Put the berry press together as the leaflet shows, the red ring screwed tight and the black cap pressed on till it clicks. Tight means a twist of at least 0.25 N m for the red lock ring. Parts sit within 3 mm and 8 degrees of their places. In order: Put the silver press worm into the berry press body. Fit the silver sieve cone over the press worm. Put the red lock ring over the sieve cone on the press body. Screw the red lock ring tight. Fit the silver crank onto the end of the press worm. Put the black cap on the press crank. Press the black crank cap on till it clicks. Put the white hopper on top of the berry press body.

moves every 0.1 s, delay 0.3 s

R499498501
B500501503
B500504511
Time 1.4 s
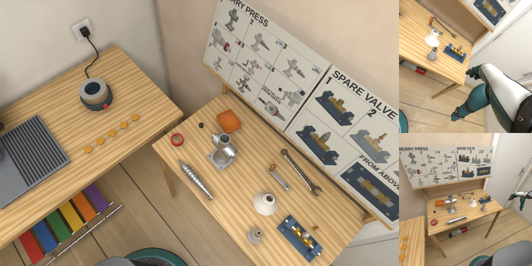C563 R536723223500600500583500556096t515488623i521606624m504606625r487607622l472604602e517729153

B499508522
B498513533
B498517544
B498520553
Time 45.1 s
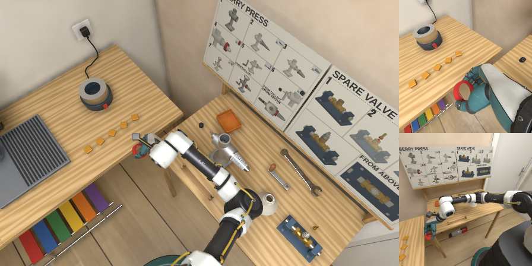C563 R437748356431572495521527594052t515513625i521579625m503581625r487574622l472576609e532723294

R484484448498502519500
R486486453498502516500
R489488461499501512500
R492491474499500508500
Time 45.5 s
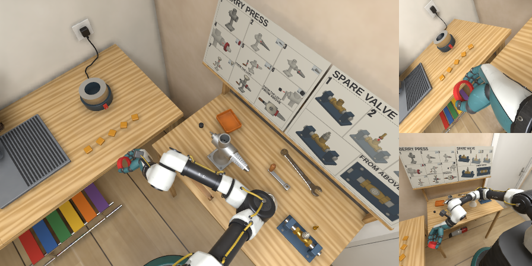C563 R428740337412547498517536592052t515513625i521579625m503581625r487574622l472576609e541715291

R496495488
R498498497500500501500
hold
hold
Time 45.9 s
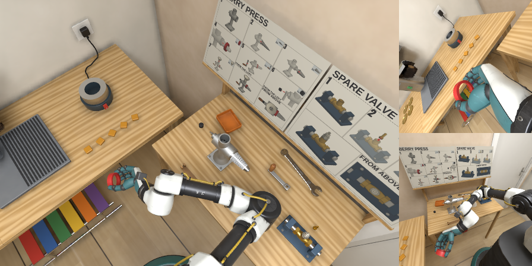C563 R423734321405530499511540591052t515513625i521579625m503581625r487574622l472576609e544714289

hold
hold
R498499499
R497500500
hold
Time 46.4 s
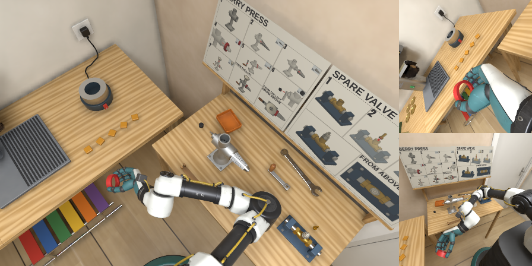C563 R423734321404529499511540591052t515513625i521579625m503581625r487574622l472576609e544714289

hold
Rm501492499r500498500
hold
hold
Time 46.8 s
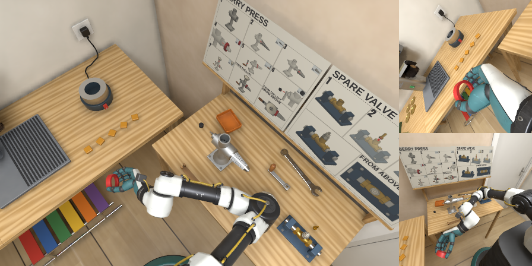C563 R423734321404529499511540591052t515513625i521579625m503581625r487574622l472576609e543716289

B500499495
B499498485
B499496474
B498495463
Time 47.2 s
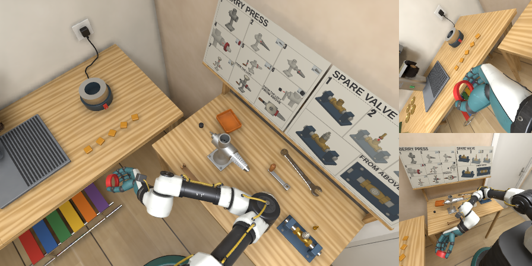C563 R423734321404529499511540591052t515513625i521579625m504581626r487574622l472576609e543716289

B498494453
B497492445
R499498498 B497491437
B496491431
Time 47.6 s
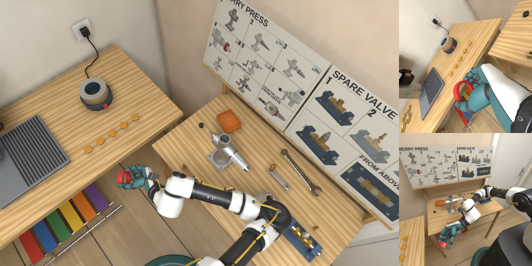C563 R435735324405530507519540590052t515513625i521579625m504581626r487574622l472576609e551715283

B496490426
B496489424
B496489422
B496489420
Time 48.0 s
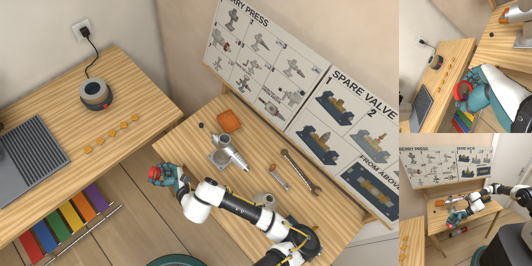C563 R463735327408530526536540584052t515513625i521579625m504581626r487574622l472576609e568715265

B496489423
B496490425
B496491429
B497491436
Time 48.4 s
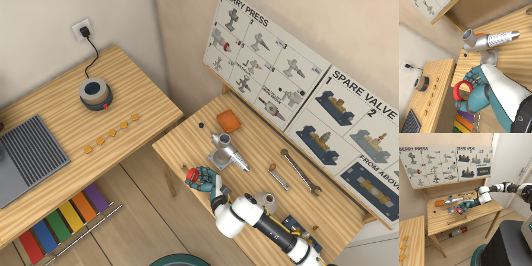C563 R497734324417529546555540573052t515513625i521579625m504581626r487574622l472576609e584715240

B497492444
B497493452
Rt500521496r501498499 B498495461
B499496471
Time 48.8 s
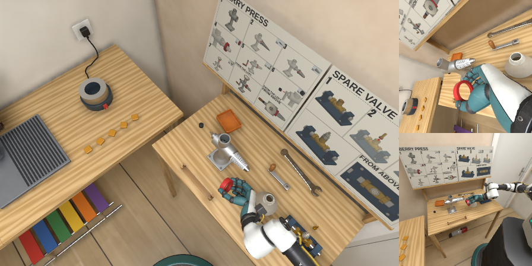C563 R525734314428529563569540560052t515513625i521579625m504581626r487574622l472576609e593715213

B499497482
hold
hold
hold
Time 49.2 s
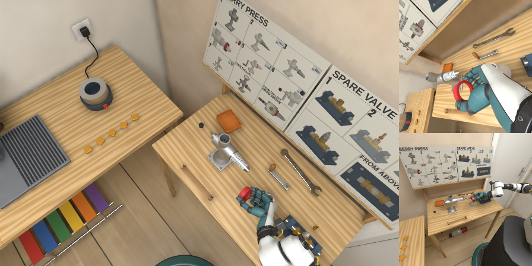C563 R539734307435529570575540553052t515513624i521579625m504580626r488574621l472576609e595715197

R504504515500501500500 B500500500
R509509529
R513513539500502500500
R514514542500502500500
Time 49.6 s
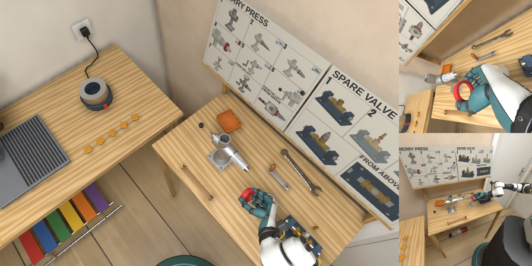C563 R540734307436530571575540552052t515513624i521579625m504580626r488574621l472576609e596715196

R512512538
R508509528500501500500
R504504515
hold
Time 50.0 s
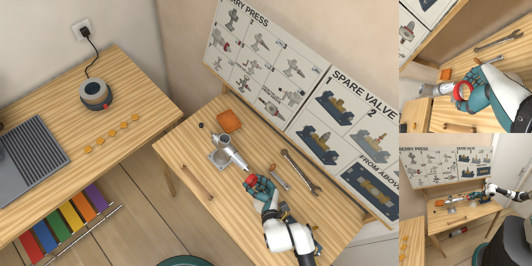C563 R546740323437529572576540550052t515513624i521579625m504580626r488574621l472576609e583735202

hold
hold
R499498499
R494499506502500502500
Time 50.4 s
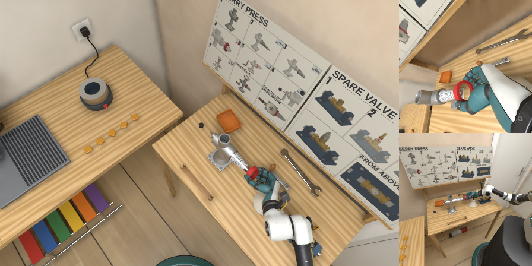C563 R547742329437529572577540550052t515513624i521579625m504580626r488574621l472576609e577741208

R485501517507500506500
R478502524511500510500
R476504525514500512500
R477504525513500510500
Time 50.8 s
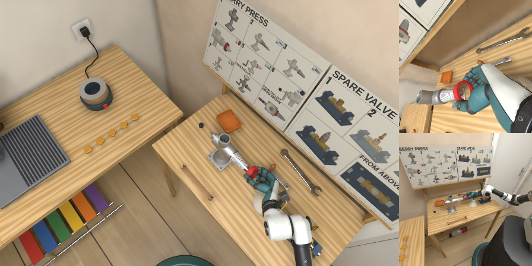C563 R546742331437526573576541551052t515513624i521579625m504580626r488574621l472576609e576742208

R478503524508500507500
R481500520504500503500
R486499514t502522497i500489499r500499500
R492498507
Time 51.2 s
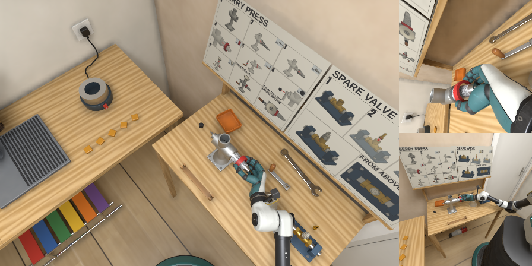C563 R537743342434504575569542559052t515513624i521579625m504580626r488574621l472576609e559753214

R496498503
hold
hold
R499498500486500517500
